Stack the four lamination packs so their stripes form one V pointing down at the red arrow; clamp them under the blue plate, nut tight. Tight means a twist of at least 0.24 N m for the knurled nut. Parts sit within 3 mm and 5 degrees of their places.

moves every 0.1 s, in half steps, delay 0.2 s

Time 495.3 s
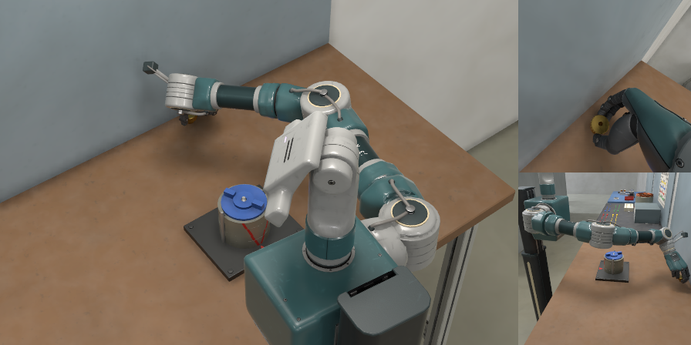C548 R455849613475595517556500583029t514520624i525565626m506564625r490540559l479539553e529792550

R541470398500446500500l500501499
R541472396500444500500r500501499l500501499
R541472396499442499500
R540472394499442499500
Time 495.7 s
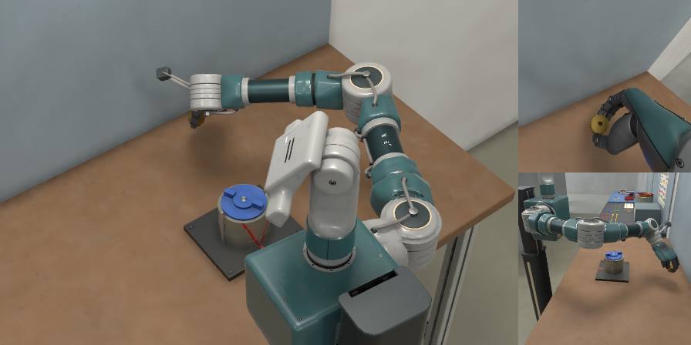C548 R462839598470595510530499595029t515520624i524565626m507563624r490541557l479541551e550784555

R540470394497442500500i498489497m499494498r499501499
R540470394497442500500
R540470394500442500500
R540472394500442500500
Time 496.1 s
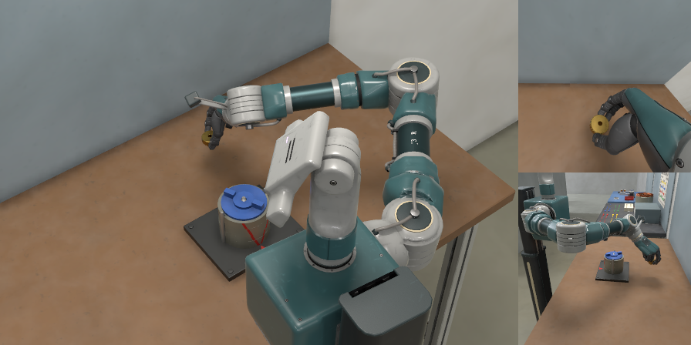C548 R470834576469595498491499600029t515520624i524565626m506563624r490542556l478541551e570782554

R538470396499442499500
R537470397497444500500
R534472400497446500500e560490474
R533478407500450500500e550494476
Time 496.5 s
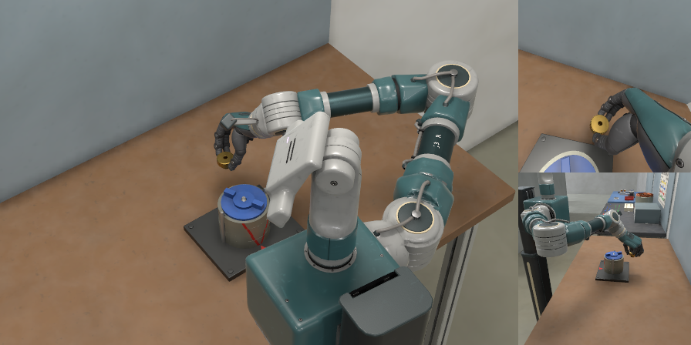C548 R479828555473595486452499588029t515521624i524565626m506563624r490542556l478541551e586780549

R524490429500460500500e536498482
R516506451499474501500
R506510476497486500500
hold
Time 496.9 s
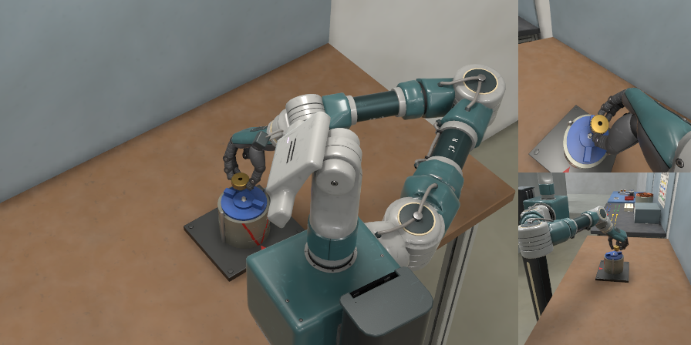C548 R486824537479595478426499567029t516521624i524565626m506563624r490542556l478541551e596779545

Rt501517496m500495498
R498498496
hold
R499502499
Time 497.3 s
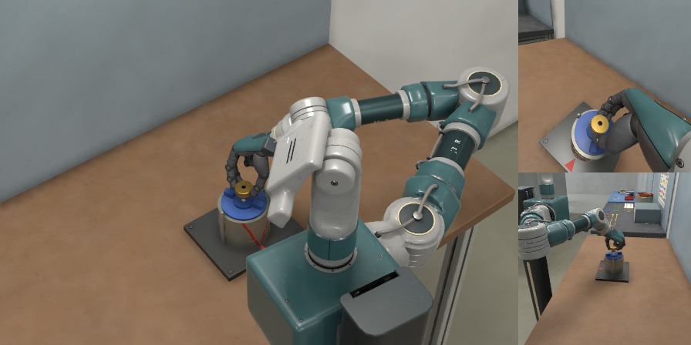C548 R487825534480595476422500562029t515521624i524565626m506563624r490542556l478541551e597780544

R497508500499500501500
R499512501
R499510501
R499508499
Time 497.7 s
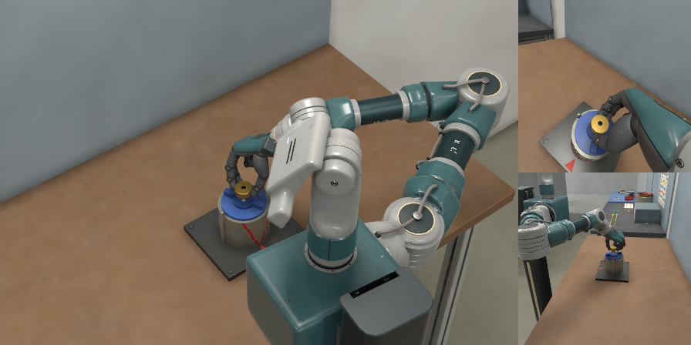C548 R487826534480595475422500562029t515521624i524565626m506563624r490542556l478541551e597780544

R497508497
R500508497
hold
R498498496
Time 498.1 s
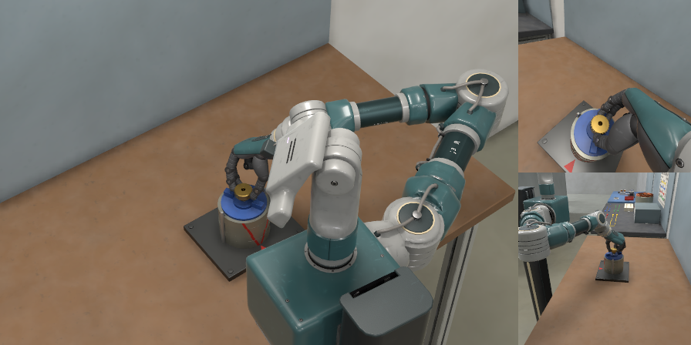C548 R487828535480595475422500562029t515521624i524565626m506563624r490542556l478541551e597781545

hold
Ri498488496m500496499
hold
hold
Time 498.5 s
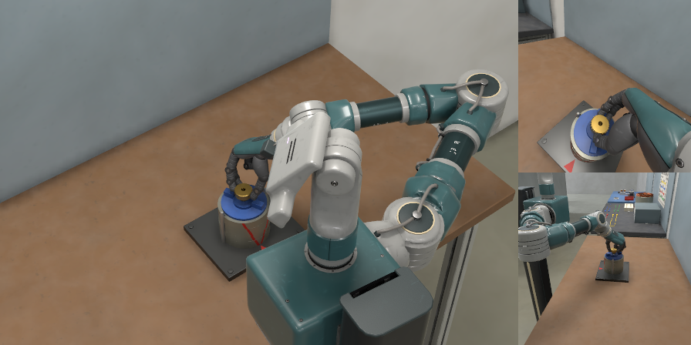C548 R487828535480595475422500562029t515521624i524565626m506563624r490542556l478541551e597781545

hold
R501500496500524500500
R503500494500550500500
R504500493500564500500
R503500494500564500500
R501500493500564500500
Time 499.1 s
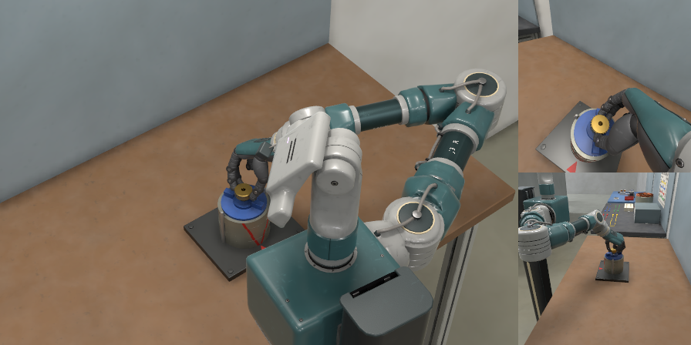C548 R487828534476595479433500574029t514521624i524565626m506563625r490542556l478541551e596781545

R501500493500564500500
R501500493500564500500e412484524
R500500492501564499500
R498500493500564497500t505517496
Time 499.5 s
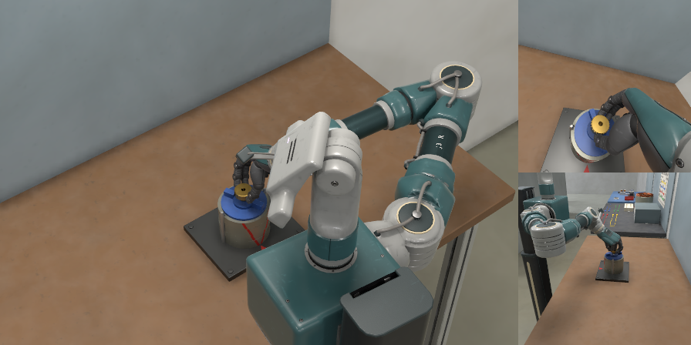C548 R488828534468594491473500596029t513521624i524565626m506563625r490542556l478541551e584780550

R498500493499562499500e407470508
R497500494500540500500
R497500497501516499500
R497500497
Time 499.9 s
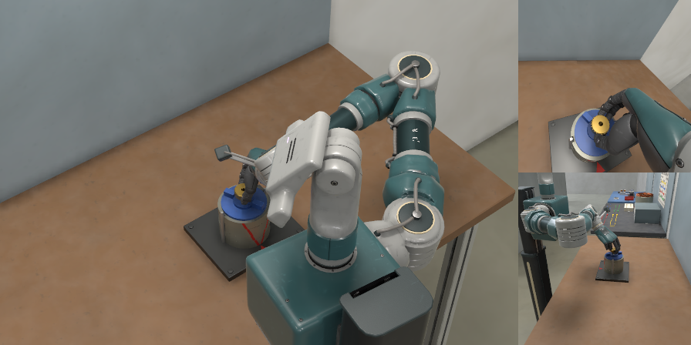C548 R488828534468594505517501599029t513521624i524565626m506563625r490542556l478541551e564776554

hold
Rt504513498i498491497m500496499
R497500500500500497500t501504499i499497499m500499499e504484498
R499500501498500496500t500499500i500501500m500501500e503474494
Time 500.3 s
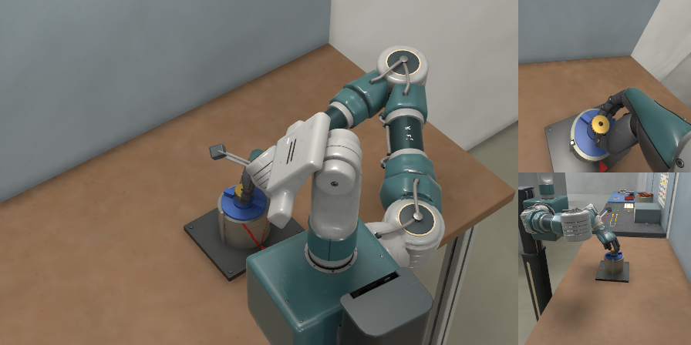C548 R488828534468595508523500597029t513521624i524565626m506563625r490542556l478541551e561774554

R499500507497500489500t500499500e503466494
R502500513497500483500t501499500i500502500m500502500e495460490
R502498516495500479500t501500500i500503500m500503500e494456489
R502498518495502479500t501499500i500507500m500508500r500499501l500499501e496466493
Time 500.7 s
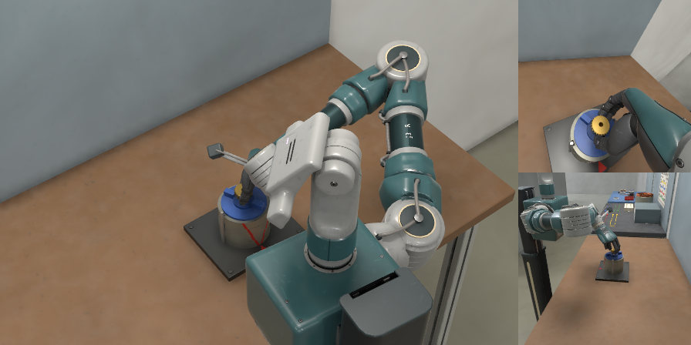C548 R488828534472596507523500597033t512517624i523566626m506564625r490542556l478541551e560770553

R503498520495502479500t502496500i500514500m500515500r500497503l501498503
R505498521495500479500t503492500i500517500m500518500r500498506l501498505e491476492
R503500520495500479500t503490500i500518500m500519500e490468490
R501498520497500480500t503488499i500516499m500516500e484474491
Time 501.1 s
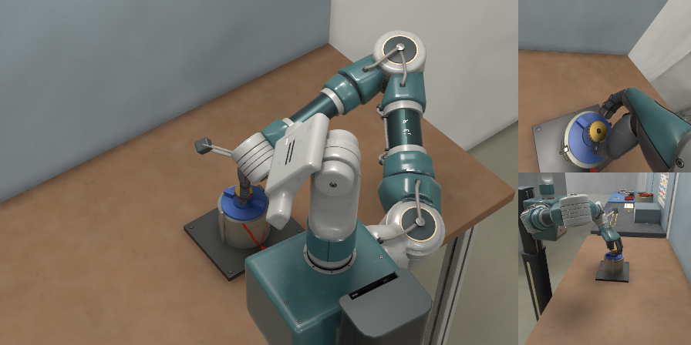C548 R489828537485599503524500597054t513505624i523574626m506573625r490541557l478540552e559763551

R491500519498500484500t502491499r500500502l500501503
R482500516i500505500r500500502
R481502517t503501501r500500502l500500503
R488500519t502506502r500500502
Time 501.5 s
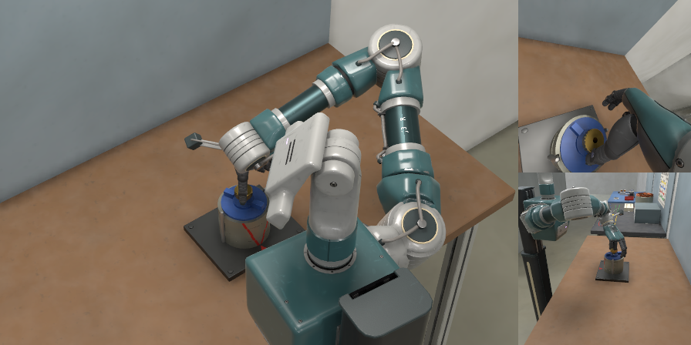C548 R489828541498600500523500597092t514488622i523595625m506594625r490540562l479539556e556758550

R498500520t501510503i500499500r500500502
R506500520t500513504
R517500517t498515505
R526500511t494517505
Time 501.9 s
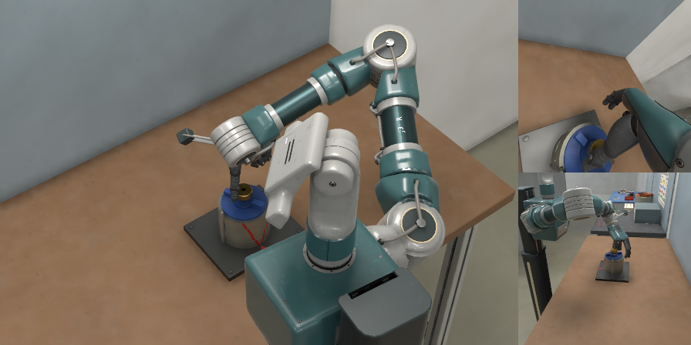C548 R486828545499600500523500597096t519482621i523596626m506595625r490540565l478539559e555759550

R533502503t491518505
R538504498t488517504
R538504486t483512502
R536506479t478509502
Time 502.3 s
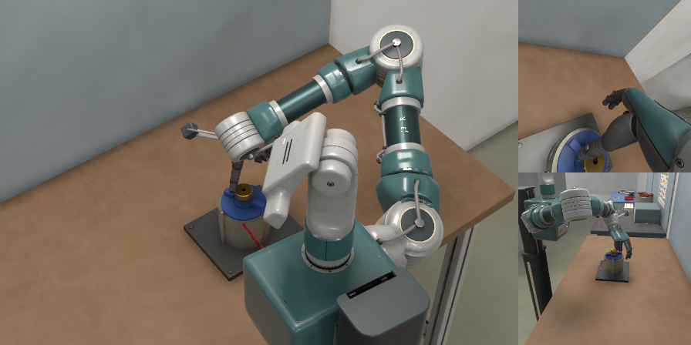C548 R489827548498600500525500597089t532492624i523596625m506595625r490540566l478539559e559759550

R529508472t473502501
R515506467t476489499
R492500471t484488497
R480502481500498497500t499492498
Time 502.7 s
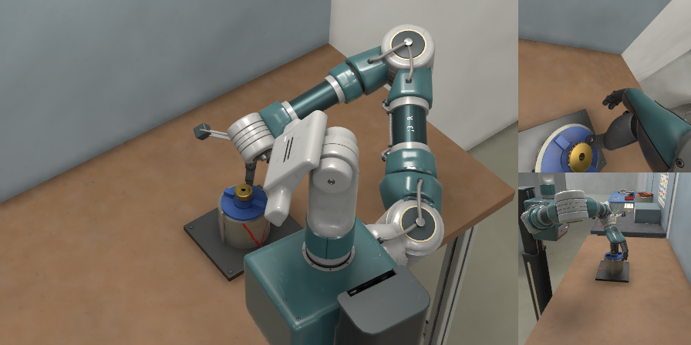C548 R495828546498600500526501597071t519510627i523596625m506596625r490540566l478539559e563759550

R474502489t505496499
R474500495t508499500
R472498501t507500500
R471498508t509502501
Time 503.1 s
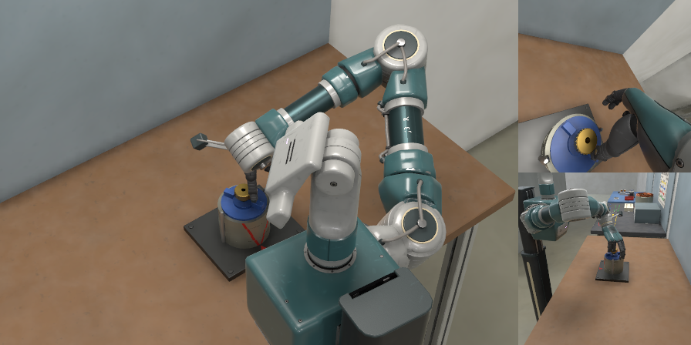C548 R493828541500600500524500597083t509497624i523596625m506596625r490540566l478539559e558759550

R472498518t511505502
R479498525t513508502
R494498530t513512503
R506498528t505515502
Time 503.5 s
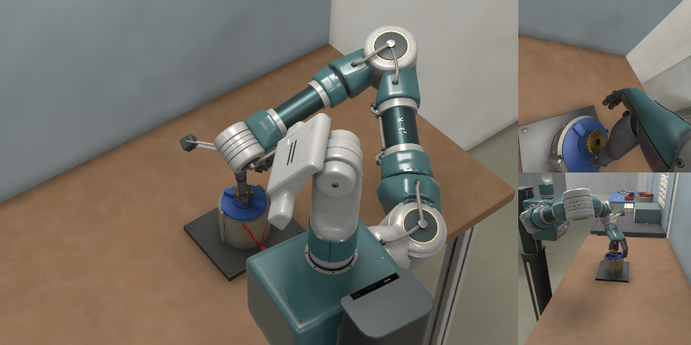C548 R488828541500600500522500597092t509489622i523596625m506596625r490540566l478539559e554759550

R517498519t498513502
R526498508t496510501
R530500498t494505501
R532500492t489501500e530496498
